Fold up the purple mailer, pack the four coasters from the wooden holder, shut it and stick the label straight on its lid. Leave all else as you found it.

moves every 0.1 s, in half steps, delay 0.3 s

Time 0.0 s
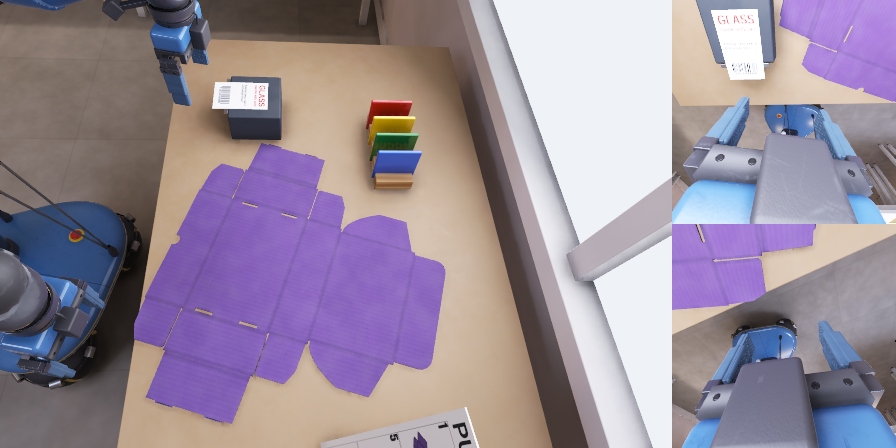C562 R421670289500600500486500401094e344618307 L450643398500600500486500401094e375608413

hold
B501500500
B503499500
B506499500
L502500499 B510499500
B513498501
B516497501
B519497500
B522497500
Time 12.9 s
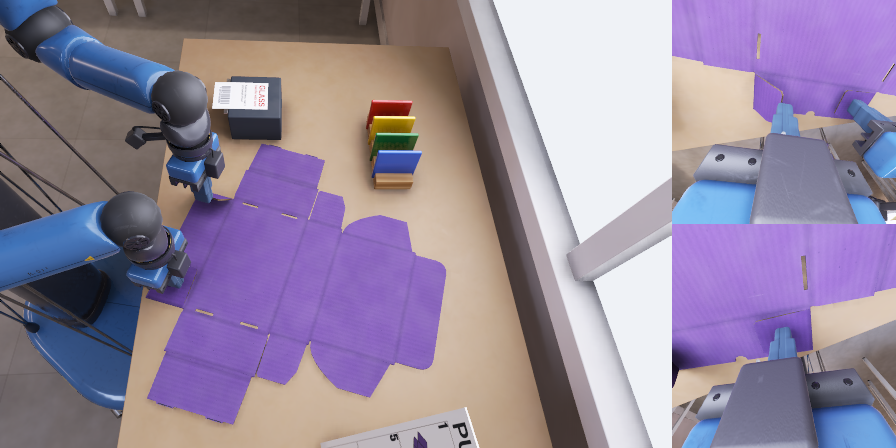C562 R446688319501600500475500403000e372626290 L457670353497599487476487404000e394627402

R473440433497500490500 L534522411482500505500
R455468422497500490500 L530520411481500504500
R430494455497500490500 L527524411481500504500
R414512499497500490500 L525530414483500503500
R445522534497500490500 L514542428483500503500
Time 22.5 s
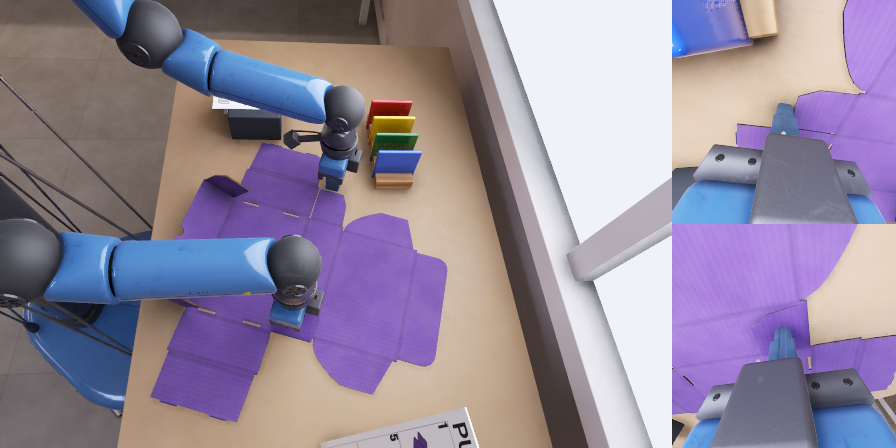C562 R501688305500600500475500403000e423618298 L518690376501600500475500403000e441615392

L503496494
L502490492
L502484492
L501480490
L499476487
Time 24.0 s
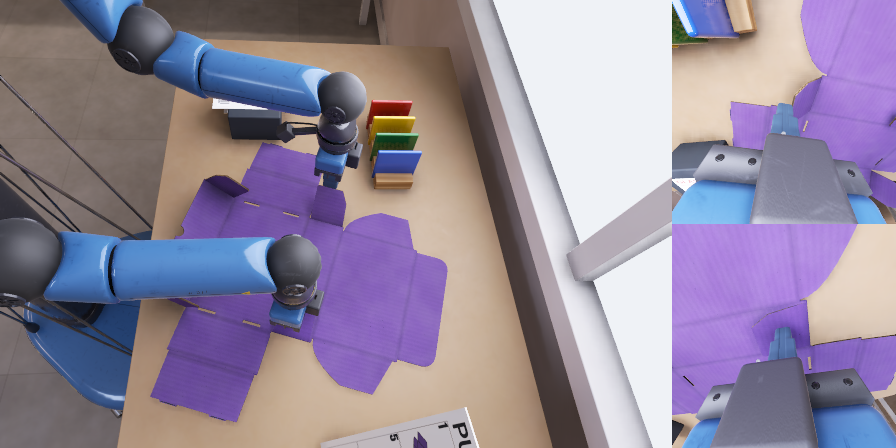C562 R501688305500600499475499403000e423617298 L515674367501600500476501403000e439615388

L488520442
L489522444
R498510504 L490528450
R499476505506498499500 L493538463
R501436509514498497500 L496544472
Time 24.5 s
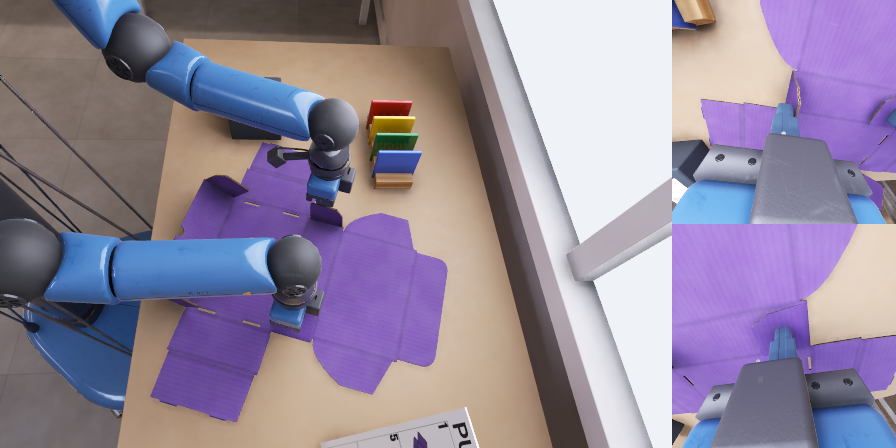C562 R501688305500600500475500403000e423618298 L512677355501600500475500403000e438615384

R501412513516500496500 L496540484
R493416525517500497500 L496530493
R480454550517500497500 L497516499
R472496576519500496500 L498508501
R469518587519500496500 L501476518
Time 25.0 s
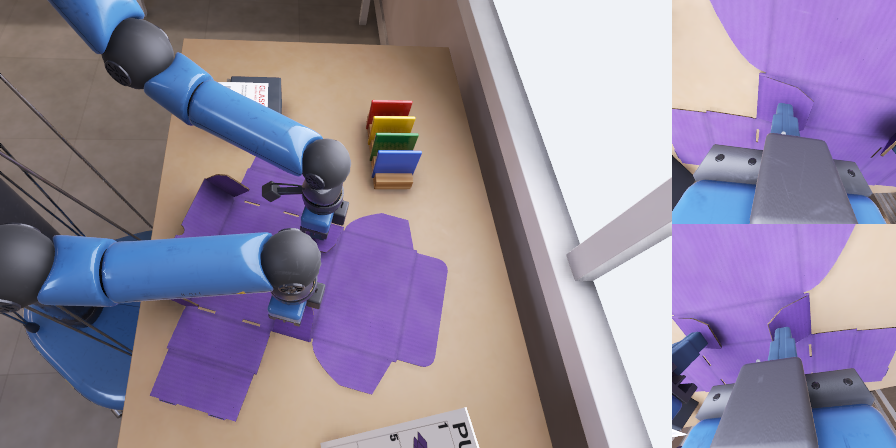C562 R501674308503600509476510403000e420619297 L511688345500600500476500403000e440613379

R466522586516500496500 L508442539
R465522587516500496500 L520440562
R463522588518500495500 L528464576
R466526589518500495500 L555488560
R473532585519500496500 L574504533500508500512
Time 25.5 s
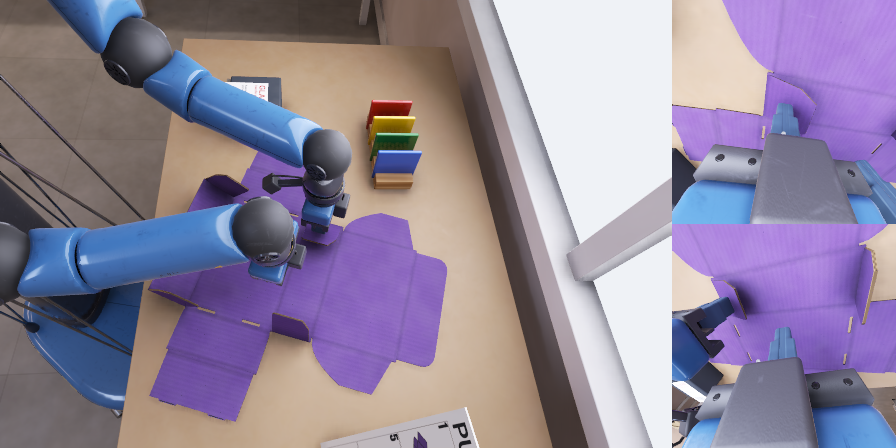C562 R494674327506597523476524406000e411622299 L512682349501600500475500403000e438614382

R488546571517500497500 L554508513500544500500
R501556555514500497500 L520504502502582499500
R504546530510500497500 L502500499502598499500
R501530509 L497496499502602499500
R498520501 L497496502499602498500
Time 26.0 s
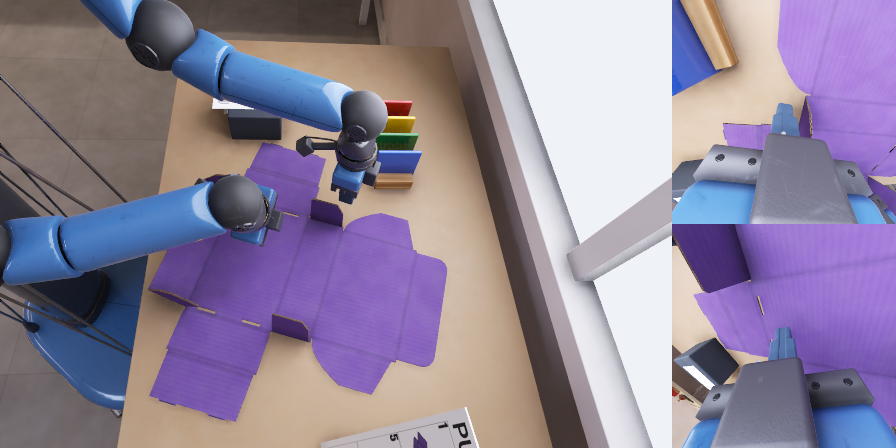C562 R486685352510591539478541411000e405624302 L525679362500600499454499411010e449608385

R500524500 L500500500499602498500
R498526501 L503504501500602500500
L508506498501596502500
R497524499 L529510486500558500500
L544512468500520500500
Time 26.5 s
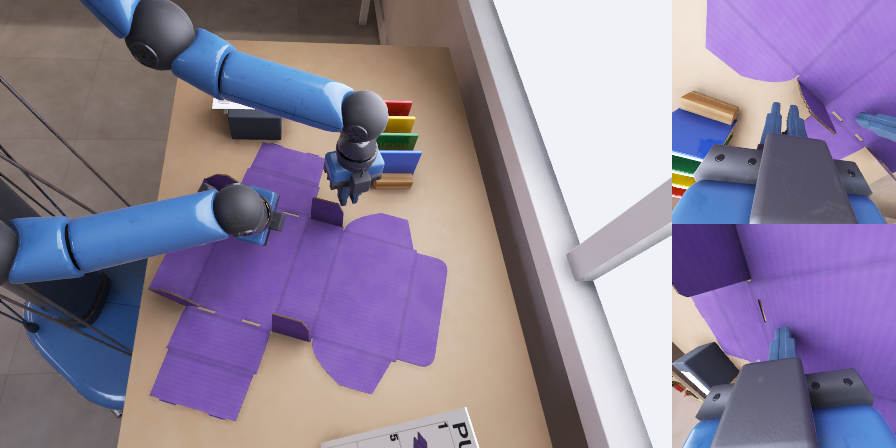C562 R486689354512590543478544413000e406623302 L524678362501600499401501489012e449608385

L520512454
L488512451
L485510470
hold
hold
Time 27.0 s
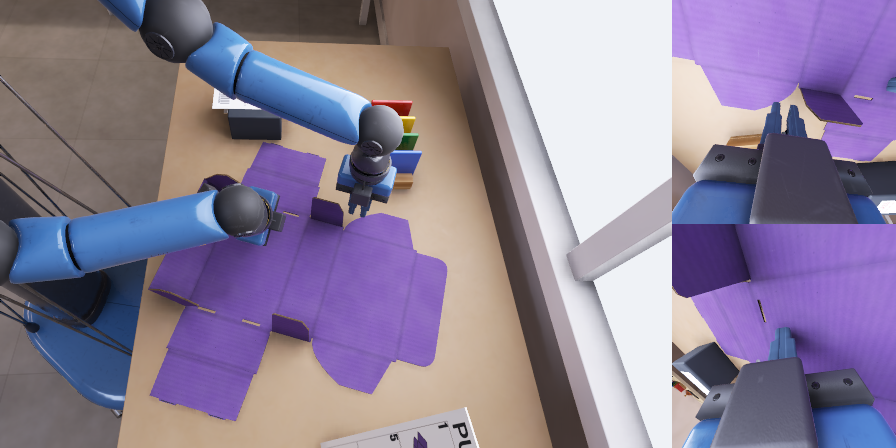C562 R486689354511590543478544413000e406624302 L529681354500600500403500525012e456601379

hold
hold
L503502501
L499504503
L491506505
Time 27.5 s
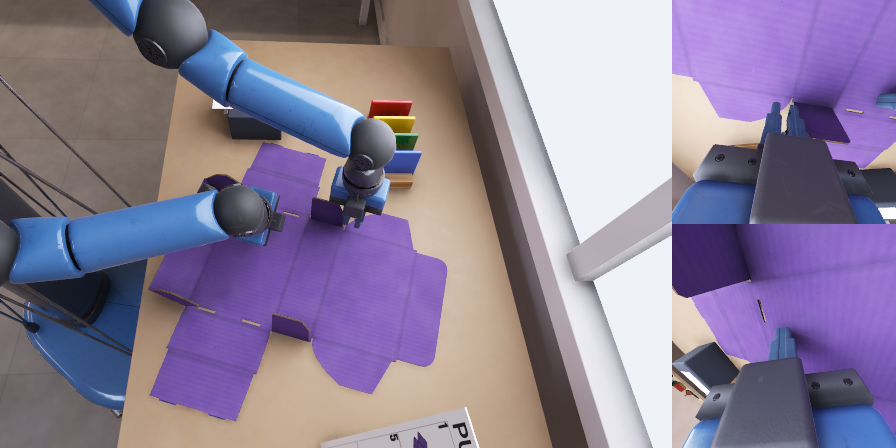C562 R486689354511590543478544413000e406624302 L527681352500600500403500525012e455601379

L486496508
L478480510
L469472511
L463472512500500500500
L459476512500500496500
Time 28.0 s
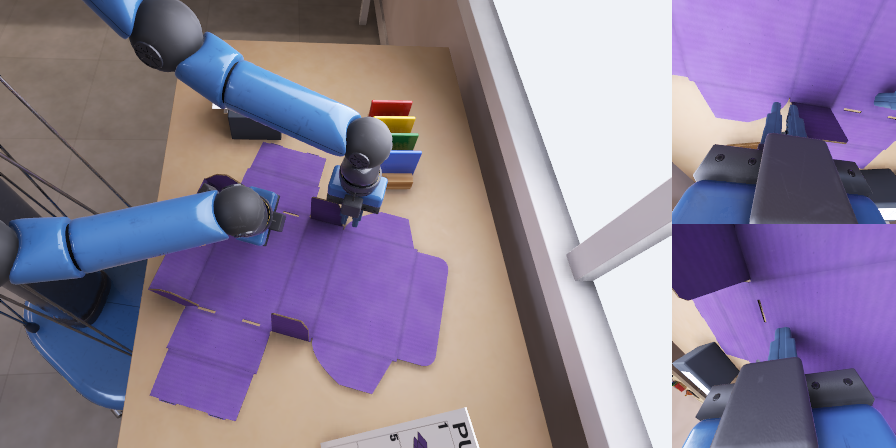C562 R486689354511590543478545413000e406624302 L525679352501600499403501525011e450606380

L457482513499500491500
L455488514496500489500
L453494515496500489500
L453502515498498488500
L455508514498498488500
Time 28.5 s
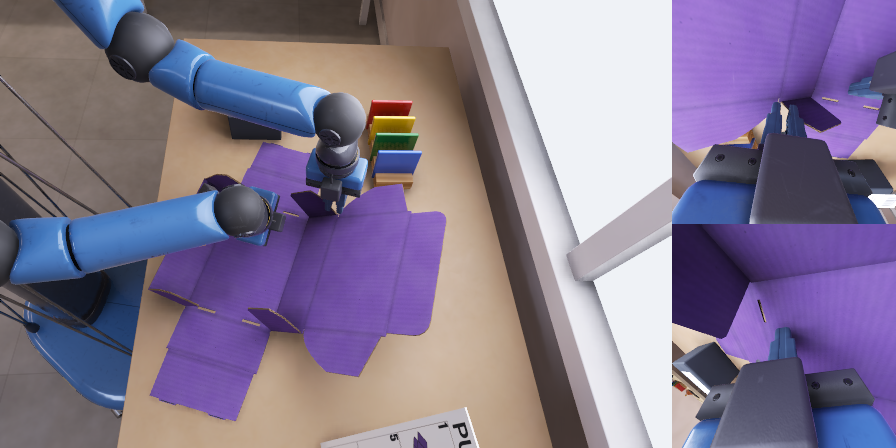C562 R486689354511590543478545413000e406624302 L517672354507600499403507525011e438615384

L457512513499500494500
L460516511499500503500
L461518508501500509500
L461516508502500512500
L460518507505500518500
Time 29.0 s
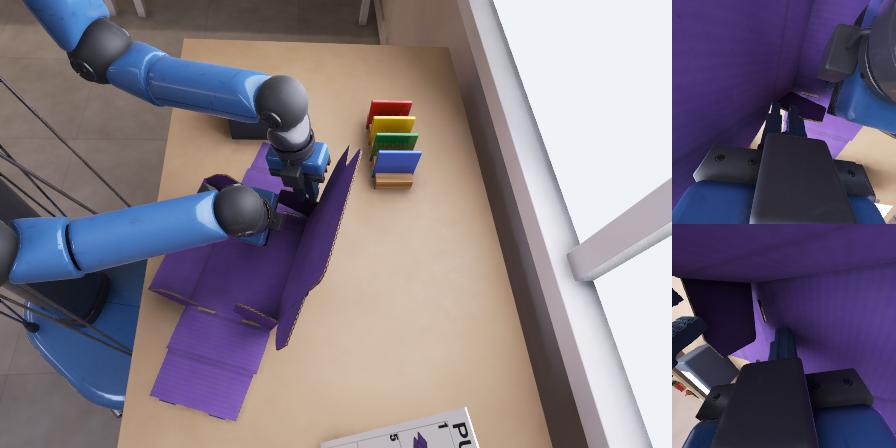C562 R486689354512590543478544413000e406624302 L503671358520598495405520524012e418624391

L457518506509500527500
R495502491495500503500 L465514504506500527500
R489464476487500505500 L483514503503500517500
R479434455481500506500
R467426438481500506500
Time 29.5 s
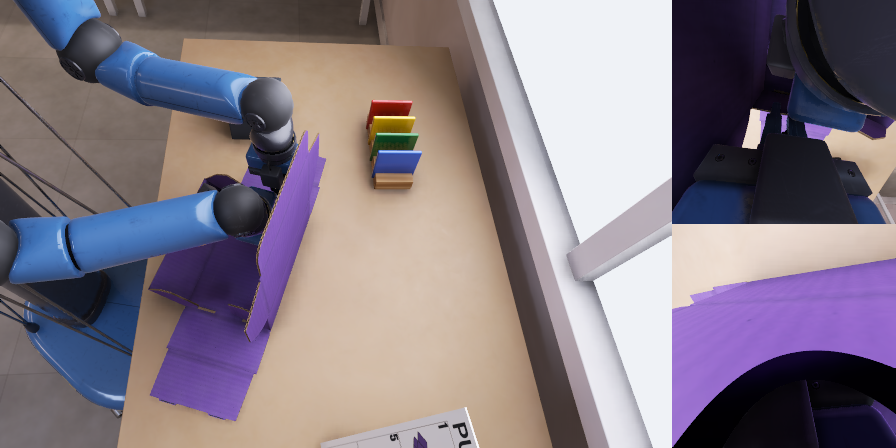C562 R486689354511590543478544413000e405624302 L493673359505600499403505524013e418624391

R456434426479500507500
R453442421479500507500
R453446418480500505500
R451450418480500505500
R442462418479500507500
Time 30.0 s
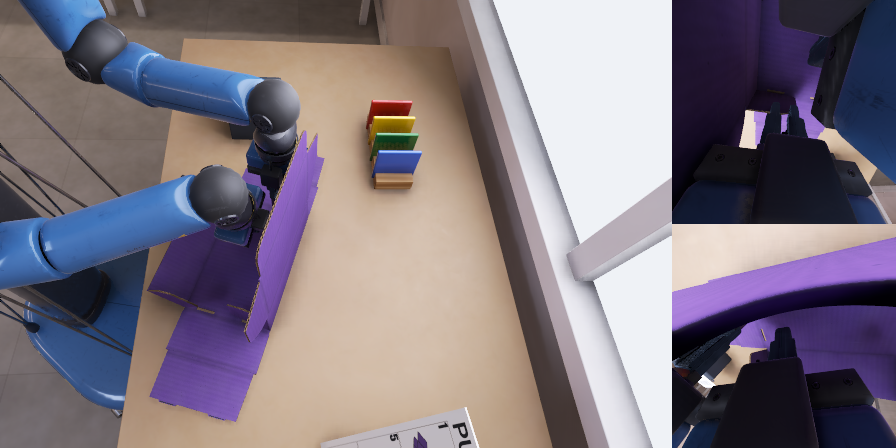C562 R479674341507595529476530408000e399625299 L492673359502600499403502524013e418624391

R433478419479500507500
R427496422479500507500
R428508426479500507500
R445510444482500505500
R475506473
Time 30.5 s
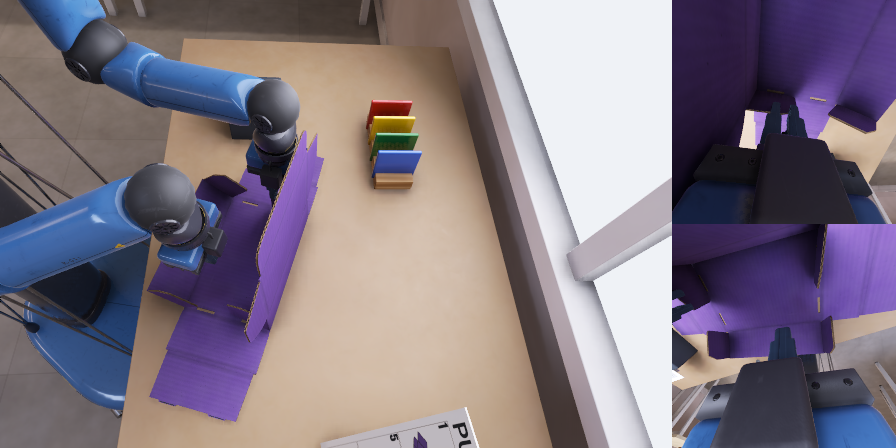C562 R462662317503600509475510404000e384627294 L492673359501600499403502524012e418624391

hold
hold
hold
R503512494
R507520489498498501500
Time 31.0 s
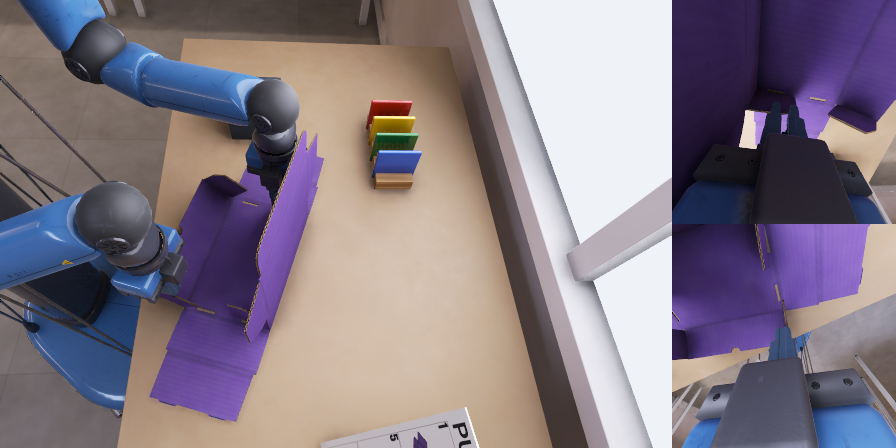C562 R452664307500600500475500403000e377627293 L492673359502600500403502524012e418624391

R521518488
R533514490
R538518494
R537524497
R536528495
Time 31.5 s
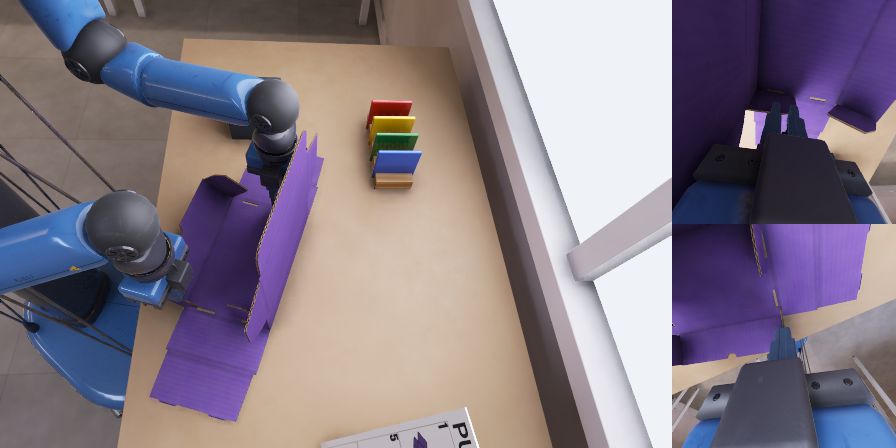C562 R456667305500600499476499403000e380627293 L492673359502600499403502524013e418624391

R532532495 L494512501
R528536496 L494508501
R522538494 L492504502502500503540
R512526498 L484502504501500502540
R504510500 L478502506501500502540
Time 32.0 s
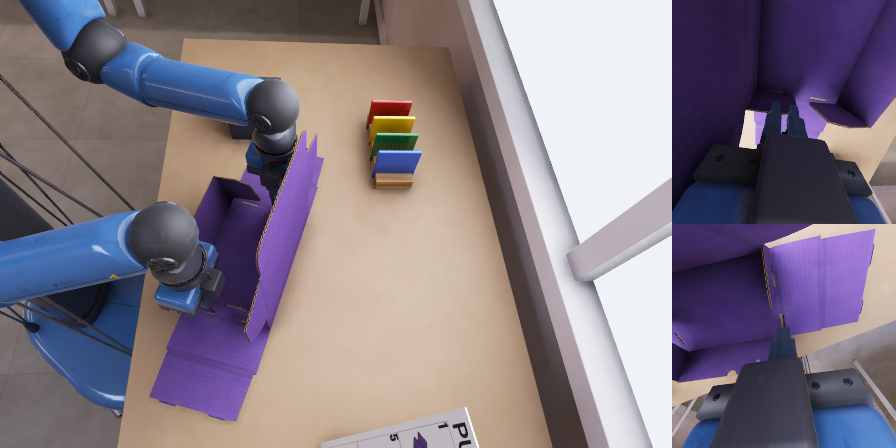C562 R467671304500600499476499403000e389627295 L492673359501600500403502524012e418624391

L474502508499500503540
L476504507499500503530
L484506504
L497508502501500502500
L498524501
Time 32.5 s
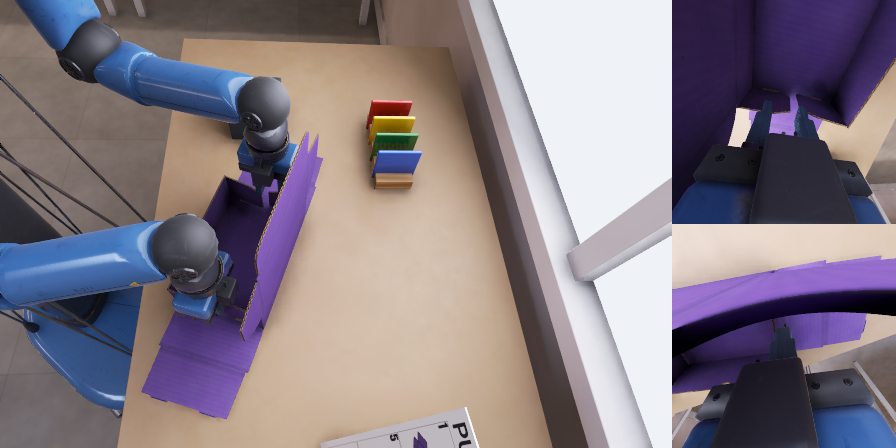C562 R469674304500600499476499403000e391627295 L487673361501600500403501524049e413625393

L498536501
L500538500
R503504501501500502500 L501538502
R503506501
hold
